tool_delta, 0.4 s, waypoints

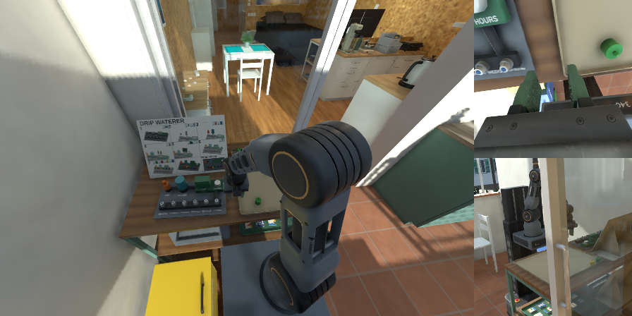R -5 597 351, -1 100 1, 99 1 12, 40. Base. Head -7 47. Camera 693, 0 73 68, 100 0 0

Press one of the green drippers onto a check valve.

R493604519499500494500 B500500500
